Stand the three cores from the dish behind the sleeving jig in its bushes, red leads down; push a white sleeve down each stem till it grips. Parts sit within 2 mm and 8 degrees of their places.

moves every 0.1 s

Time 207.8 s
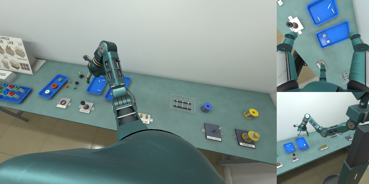C557 R442641368490598520592501539148t500416653i573542653m427542653e482615308

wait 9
R501501501
R503505506502498498500t500506500i495497500m505497500
R507510512505496495500t500512500i490494500m510494500
R512517519508493493500t500511500i490494500m510494500
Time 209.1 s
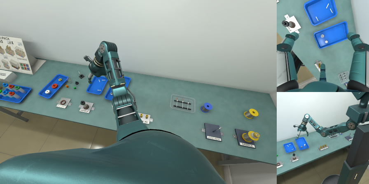C556 R444644371493597523591497541139t500422653i568539653m432539653e482615308

R516521525510490491500t500509500i491495500m509495500
R520520525510489489500t500506500i491495500m509495500
R523516522510489488500t500505500i491495500m509495500
R525513519509488488500t500505500i491495500m509495500
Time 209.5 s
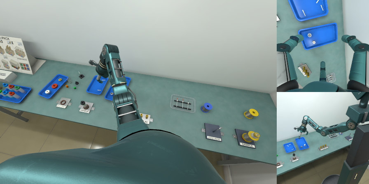C557 R452652382503593536581477553115t500432653i556532653m444532653e483614310

R527512517509488489500t500507500i491495500m509495500
R527510515508488489500t500508500i491495500m509495500
R527509513508488488500t500508500i490494500m510494500
R528507513508487487500t500508500i490494500m510494500
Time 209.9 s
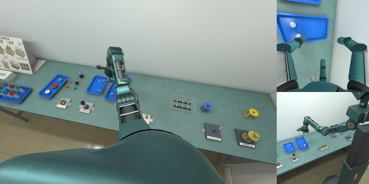C557 R464656389510587549565457563093t500441653i545526653m455526653e486614310

R529507512507487488500t500508500i490494495m510494495
R529505510507488488500t500508500i490494490m510494490
R529503509507488488500t500508500i490494486m510494486
R530502508506487488500t500511494i490494488m510494488
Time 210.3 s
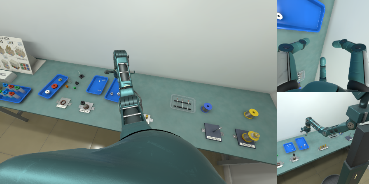C557 R477658394515578560543440568065t500451653i532518644m468518644e489617308

R530500507505487487500t500512490i491495493m509495493
R531499505505487487500t500512487i491495497m509495497
R531497503505487488500t500512489i491495499m509495499
R532495502505487488500t500510493i489494500m511494500
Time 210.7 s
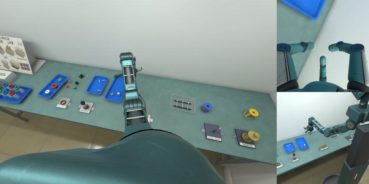C557 R491658397515570569516429568038t500467640i521512637m479512637e494621306

R532494501504486487500t500507497i495497500m505497500
R532493500504486487500t500505499i495497500m505497500
R531492499504487487500t500505500
R531492498503487487500t500505500
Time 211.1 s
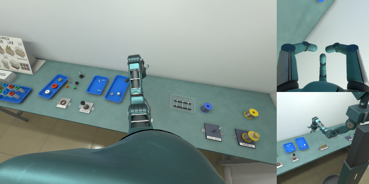C557 R504655397513563576488424564022t500475637i514508637m486508637e499625302

R529491498503488488500t500507500
R523493498502491491500t500506500
R515495499501494494500t500505500
R507498499501497497500t500500499i499499499m501499499
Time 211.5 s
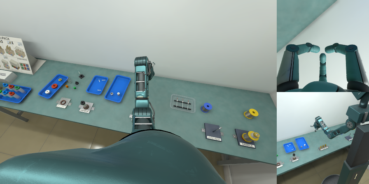C556 R514651397510559580469426559015t500482637i513508637m487508637e503628299

Rt500502498i495497497m505497497
R500500500t500502500i499500500m501500500
Rt500502500i498499499m502499499
Rt500505498i496497497m504497497 B501500500
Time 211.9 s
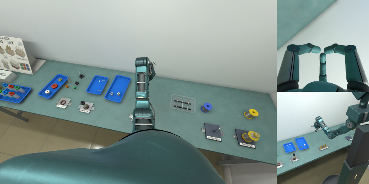C557 R515651397510559580468425558010t500484636i511506636m489506636e503628299

Rt500501501i502501501m498501501 B509500502
Rt500500501 B521500504
B529500506
B525500506
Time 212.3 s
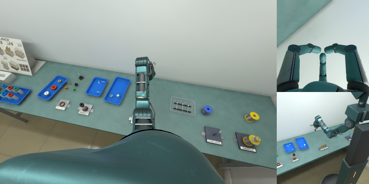C556 R515651397510558581468425558011t500486636i512507636m488507636e504628300

hold
hold
hold
hold
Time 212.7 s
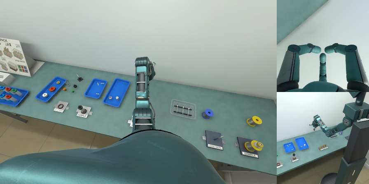C556 R515651397510559580468425558012t500485636i513507636m487507636e504628299

hold
hold
hold
hold
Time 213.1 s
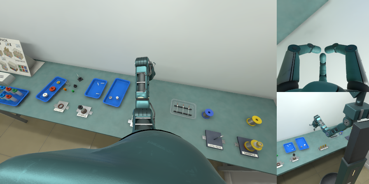C557 R515652396510559580468426559012t500485636i513507636m487507636e503628298

hold
R504502494498498499500
R510508492495495498500
R517514488492492496500
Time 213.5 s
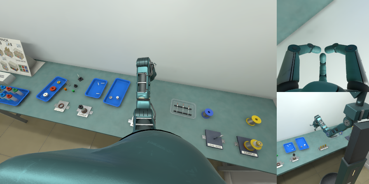C556 R517653395508561579465428560012t500485636i513507636m487507636e505628299

R522516483490490495500
R524517479489488495500
R524518477489488495500
R523518477488488494500
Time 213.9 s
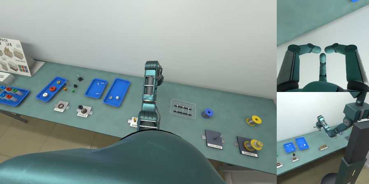C556 R526661386500572569449441563012t500485636i513507636m487507636e510630296

R523518477488488494500
R523518477488488495500
R523517476487489495500
R522514476487489495500
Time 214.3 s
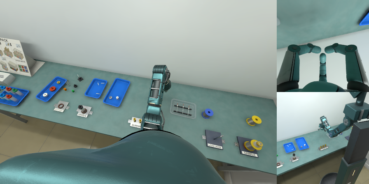C557 R536669375496584554434457562012t500485636i513507636m487507636e514631293

R521513475487489495500
R520513474487489495500
R520512474487489495500
R520511474487489495500
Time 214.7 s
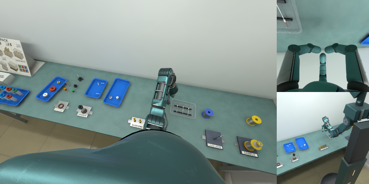C557 R545674364494593536421474556012t500485636i513507636m487507636e517632291

R519511474487489495500
R519511473487489496500
R519511473486489496500
R518512474487490496500
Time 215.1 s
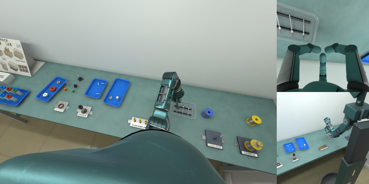C556 R554679351496599515412489545012t500485636i513507636m487507636e519633289

R517511476488490496500
R513509481491492497500
R508506488494495498500
R504503494
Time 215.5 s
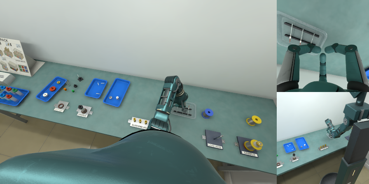C557 R560683343499600501406499535012t500485636i513507636m487507636e520634287

R501501499499500499500
R500500500
hold
hold
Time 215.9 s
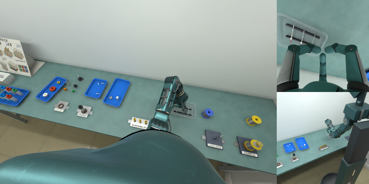C557 R560684342500600500406500535012t500485636i513507636m487507636e520634287

hold
hold
R506503500500499500500
R514506500
R522510500500499500500
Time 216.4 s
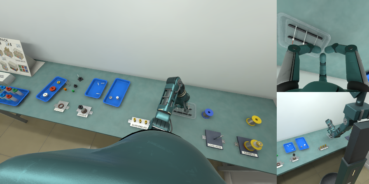C557 R564685342500600500406500534012t500485636i513507636m487507636e521634288

R528513499500498500500
R530513499500498500500
R529512500500498500500
R523510500
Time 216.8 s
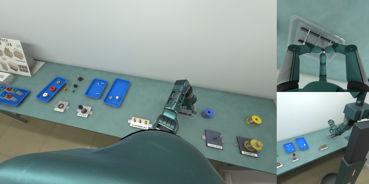C557 R577691342499600500405499532012t500485636i513507636m487507636e527630290

R515507499501499499500
R507503500501499499500
hold
hold
hold
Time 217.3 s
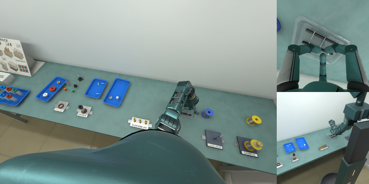C556 R579692342500600501405500531012t500485636i513507636m487507636e530629290

hold
hold
hold
R501507501
R501514501
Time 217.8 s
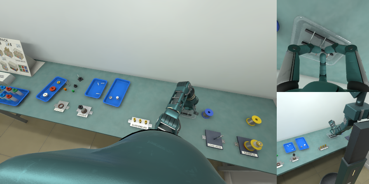C556 R580694342500600500405500531012t500485636i513507636m487507636e530629291

R501517501
R501516501
R501513501500500500500
R500508501
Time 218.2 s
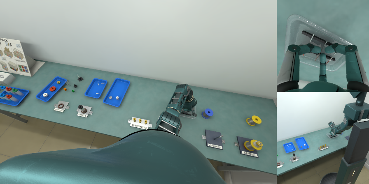C557 R580701343500600500405500531012t500485636i513507636m487507636e531627292

R500504500
hold
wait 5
Rt500505500i496498500m504498500
hold
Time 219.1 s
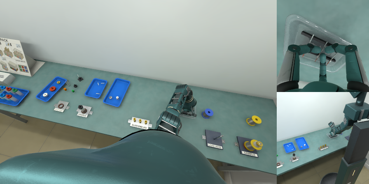C557 R580701343500600500405500531012t500485636i513507636m487507636e531627292

Rt500505500i496497500m504497500
Rt500505500i496497500m504497500
Rt500505500i496497500m504497500
Rt500499500i495497500m505497500
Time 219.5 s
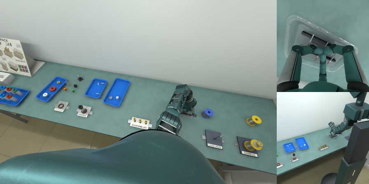C556 R580701343500600500405500531001t500492637i508505638m492505638e531627293

Rt500501498i497498497m503498497
Rt500503497i496498495m504498495
Rt500504497i496497495m505497495
Rt500505497i494497495m506496495
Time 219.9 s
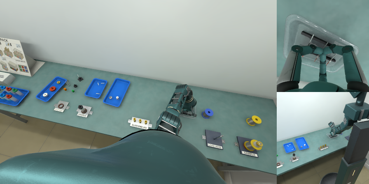C557 R580701342500600500405500531001t500491636i507504637m493504637e531627292

hold
hold
R500496500
R500490500
R500483500
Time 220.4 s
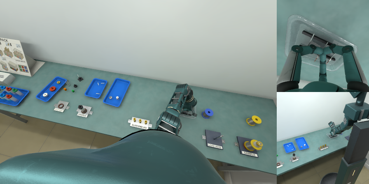C557 R580699342500600500405500531000t500491636i507504637m493504637e531628292

R499478500500499499500
R497475498500495496500
R494475496499490492500
R491479494499487490500
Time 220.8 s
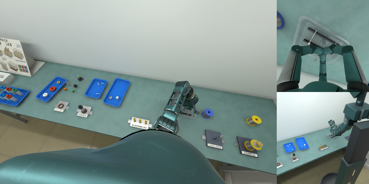C557 R579690342504600501403504526000t500491636i507504637m493504637e526632288

R490482494500485489500
R490485494500485489500
R490487494500486489500
R490489493500486489500
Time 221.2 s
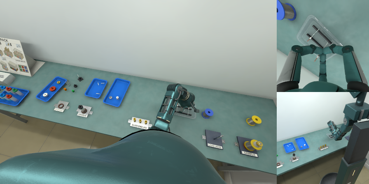C556 R575682339522597503403522502000t500491636i507504637m493504637e518639278

R490490493500485489500
R490491493499485489500
R489491493499486489500
R489492493499486489500
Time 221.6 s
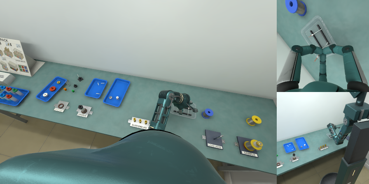C556 R571677336537593509409538481000t500491636i507504637m493504637e511644267

R489493493498485488500
R488493492498485488500
R487494492498486489500
R486494492497486489500
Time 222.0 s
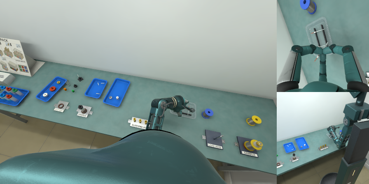C557 R567674333548586515422550463000t500491636i507504637m493504637e506647255

R485495492496486489500
R484495493495487489500
R483495494494488489500
R481495495493488488500
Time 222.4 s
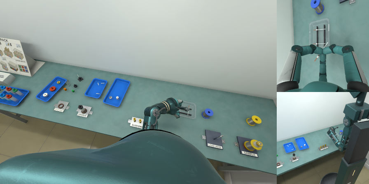C556 R559671330560577521443560444000t500491636i507504637m493504637e503648244

R481496495493488488500
R480496495492489488500
R480496496492490487500
R479496497492491487500
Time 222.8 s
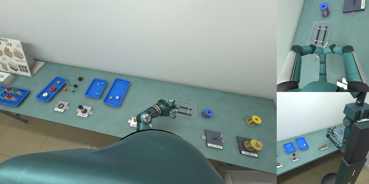C556 R551669328570567524466561429000t500491636i507504637m493504637e503647236

R479496497491491487500
R479496497491492487500
R478496496491492487500
R477496496491493486500
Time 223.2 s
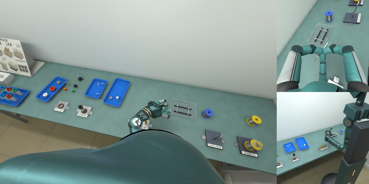C557 R542667327580555525487556418000t500491636i507504637m493504637e505647233

R478497495491493485500
R477498494491493485500
R477499494491494486500
R477500493491494486500
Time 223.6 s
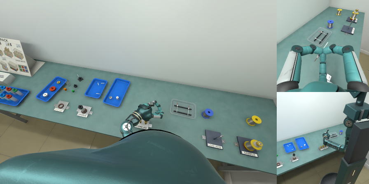C556 R532665324588539527508545411000t500491636i507504637m493504637e508647232

R478500492492494486500
R478501492492494485500
R478502492491494485500
R477504491491494485500
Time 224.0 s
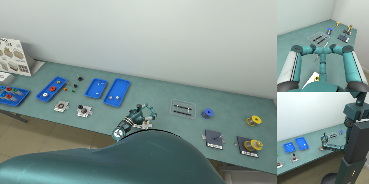C556 R522665321592522532525529408000t500491636i507504637m493504637e511646233

R477507490492494485500
R478509491492494485500
R479511491492494486500
R485516494492495486500
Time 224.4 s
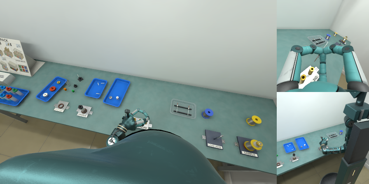C557 R512668317592505539538511408000t500491636i507504637m493504637e513647236

R493520497493496488500
R502519501496497493500
R508515504
R507508503499500500500
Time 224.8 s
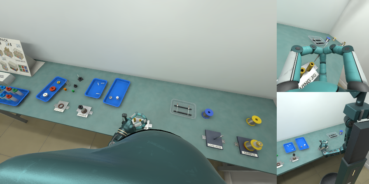C557 R512676317590497543543500410000t500491636i507504637m493504637e511647237

hold
hold
hold
hold
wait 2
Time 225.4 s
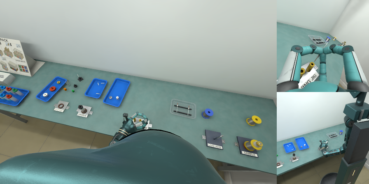C557 R513676317590497543543499410000t500491636i507504637m493504637e511647237

R499506501
R498513501
R498518501
R499518501
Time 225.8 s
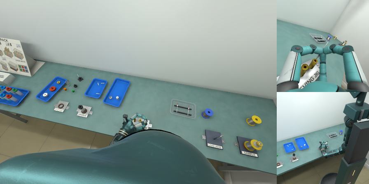C557 R512682317590497543543499410000t500491636i507504637m493504637e509647239

R500515500
R501511500
R500508500
R500507500
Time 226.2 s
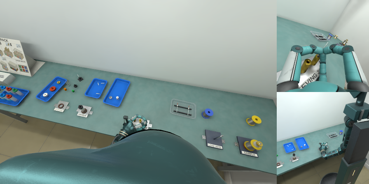C556 R512687317590497543543500410000t500491636i507504637m493504637e506647242

R500505501
hold
hold
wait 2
R500501501
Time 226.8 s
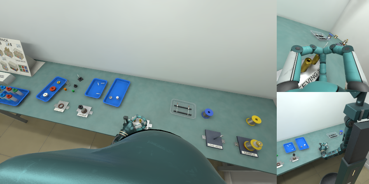C556 R512687317590497543543499410000t500491636i507504637m493504637e506648242

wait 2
R500500501t500504498i495497496m505497496
R500499501t500500499i499499498m501499498
R500498501t500496500i504502499m496502499
R500497501t500494500i505503500m495503500
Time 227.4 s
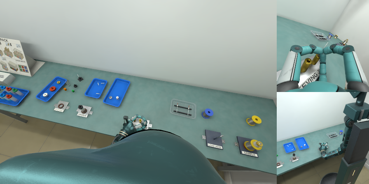C557 R512687317590497543543499410004t500489636i509505636m491505636e506647242

R500497500t500494500i506503500m494503500
R500498499
Rt500499500m498501500
R500499500i500500501
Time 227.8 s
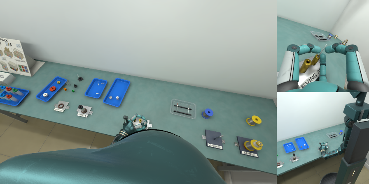C556 R512686317590497543543499410014t500485636i513508636m487508636e507647241

Rm501500500
Ri499500500
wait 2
R493499497
R486498494
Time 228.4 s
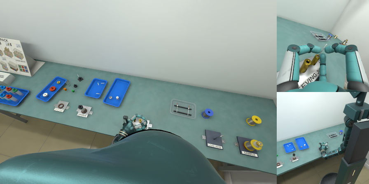C556 R511686317590497543543500410013t500485636i513507636m487507636e506647242

R481494491501501502500
R480488488503502505500
R485480487506503510500
R492473487508505513500
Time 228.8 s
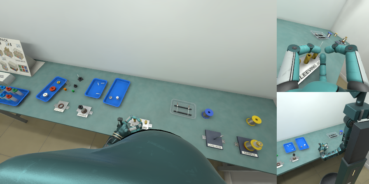C557 R504682312591501541541505409013t500485636i513507636m487507636e507647242

R497471488508506515500
R500472490509505516500
R504475493509505515500
R507479497509506514500
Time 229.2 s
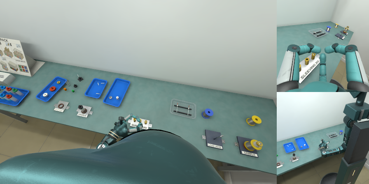C556 R503671308592518536531525408013t500485636i513507636m487507636e512647240

R510482500509507514500
R512484501509506515500
R514486503509506515500
R515488505510507514500
